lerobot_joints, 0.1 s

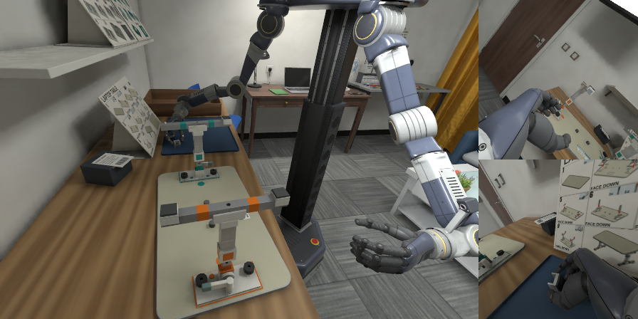R joints 57 31 -10 35 68 -77 -48, 465 -387 830, 9 76 -64, 99 -12 0, 22, tips 15 21 124, 16 72 126, 7 44 74, -10 40 66, -21 39 59. L joints 73 42 -46 15 124 -92 -43, 434 446 933, 33 -94 -7, -94 -33 -6, 51, tips 15 -14 124, 21 -80 126, 4 -80 126, -12 -80 122, -27 -82 109. Torso joints 709. Base. Camera 866 513 1298, -58 -64 -51, -76 65 5
{"right_j1.pos": 56.8, "right_j2.pos": 30.6, "right_j3.pos": -9.8, "right_j4.pos": 34.6, "right_j5.pos": 67.6, "right_j6.pos": -77.0, "right_j7.pos": -48.2, "right_grip.pos": 23, "right_thumb_x.pos": 15.0, "right_thumb_y.pos": 20.9, "right_thumb_z.pos": 124.4, "right_index_x.pos": 15.5, "right_index_y.pos": 71.8, "right_index_z.pos": 125.7, "right_middle_x.pos": 6.6, "right_middle_y.pos": 43.8, "right_middle_z.pos": 74.0, "right_ring_x.pos": -9.8, "right_ring_y.pos": 40.0, "right_ring_z.pos": 66.2, "right_little_x.pos": -21.1, "right_little_y.pos": 39.5, "right_little_z.pos": 59.5, "left_j1.pos": 73.0, "left_j2.pos": 41.8, "left_j3.pos": -45.7, "left_j4.pos": 14.7, "left_j5.pos": 123.6, "left_j6.pos": -91.9, "left_j7.pos": -42.5, "left_grip.pos": 53, "left_thumb_x.pos": 15.3, "left_thumb_y.pos": -13.8, "left_thumb_z.pos": 124.4, "left_index_x.pos": 20.9, "left_index_y.pos": -79.8, "left_index_z.pos": 125.7, "left_middle_x.pos": 3.5, "left_middle_y.pos": -79.8, "left_middle_z.pos": 125.9, "left_ring_x.pos": -12.1, "left_ring_y.pos": -80.0, "left_ring_z.pos": 121.6, "left_little_x.pos": -27.3, "left_little_y.pos": -81.8, "left_little_z.pos": 109.5, "t1.pos": 709.1, "forward.pos": 0.0, "left.pos": 0.0, "turn_left.pos": 0.0}

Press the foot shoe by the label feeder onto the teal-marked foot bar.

{"right_j1.pos": 56.5, "right_j2.pos": 31.3, "right_j3.pos": -9.5, "right_j4.pos": 31.9, "right_j5.pos": 67.9, "right_j6.pos": -76.1, "right_j7.pos": -50.0, "right_grip.pos": 16, "right_thumb_x.pos": 15.0, "right_thumb_y.pos": 25.4, "right_thumb_z.pos": 124.4, "right_index_x.pos": 14.5, "right_index_y.pos": 66.3, "right_index_z.pos": 125.7, "right_middle_x.pos": 6.6, "right_middle_y.pos": 43.9, "right_middle_z.pos": 74.1, "right_ring_x.pos": -9.9, "right_ring_y.pos": 39.9, "right_ring_z.pos": 66.2, "right_little_x.pos": -20.8, "right_little_y.pos": 39.5, "right_little_z.pos": 59.5, "left_j1.pos": 73.0, "left_j2.pos": 41.8, "left_j3.pos": -45.7, "left_j4.pos": 14.7, "left_j5.pos": 123.6, "left_j6.pos": -92.0, "left_j7.pos": -42.5, "left_grip.pos": 53, "left_thumb_x.pos": 15.5, "left_thumb_y.pos": -13.5, "left_thumb_z.pos": 124.4, "left_index_x.pos": 21.0, "left_index_y.pos": -79.6, "left_index_z.pos": 125.7, "left_middle_x.pos": 3.9, "left_middle_y.pos": -80.3, "left_middle_z.pos": 125.8, "left_ring_x.pos": -12.2, "left_ring_y.pos": -80.5, "left_ring_z.pos": 121.7, "left_little_x.pos": -27.3, "left_little_y.pos": -81.9, "left_little_z.pos": 109.4, "t1.pos": 709.1, "forward.pos": 0.1, "left.pos": 0.1, "turn_left.pos": 0.0}
